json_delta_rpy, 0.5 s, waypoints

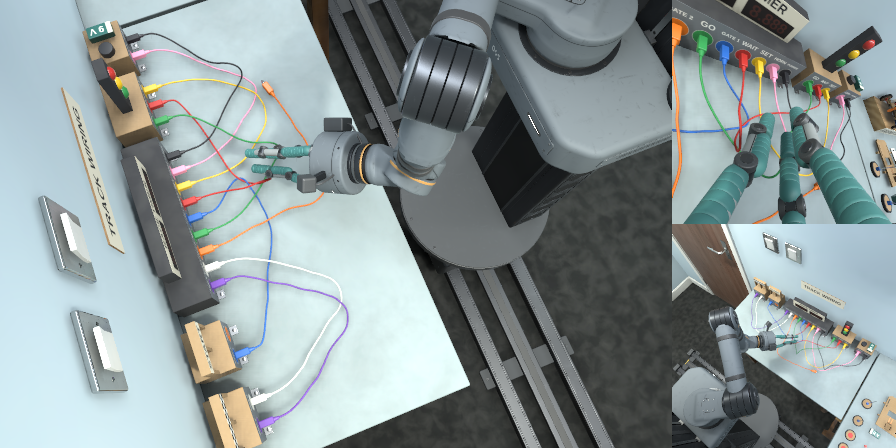R 558 -58 114, 70 -53 -47, 38 -28 88, 21. Base. Camera 575 348 1078, -10 -25 -96, -93 37 0

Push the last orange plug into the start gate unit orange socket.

{"arm": {"position": {"x": -66.9, "y": -69.3, "z": -9.9}, "rotation": {"roll": -0.1, "pitch": -0.1, "yaw": -26.1}}}
